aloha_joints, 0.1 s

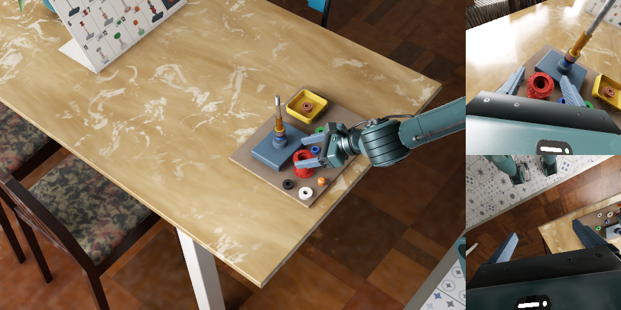R joints 95 7 -77 113 100 -100 108, 285 39 364, 0 0 -100, 0 100 0, 110. L joints 65 66 -117 100 -7 -66 -49, 468 479 87, 69 53 -50, 61 -79 0, 71. Torso joints 467. Camera -449 1240 1573, 54 -32 -78, -60 -79 -9
[1.133, 1.150, -2.051, 1.737, -0.122, -1.145, -0.858, 0.65, 1.662, 0.119, -1.343, 1.979, 1.751, -1.752, 1.887, 1.00, 0.467]

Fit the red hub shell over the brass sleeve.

[1.075, 1.096, -2.050, 1.656, -0.149, -1.131, -0.799, 0.65, 1.662, 0.119, -1.342, 1.979, 1.751, -1.752, 1.887, 1.00, 0.467]
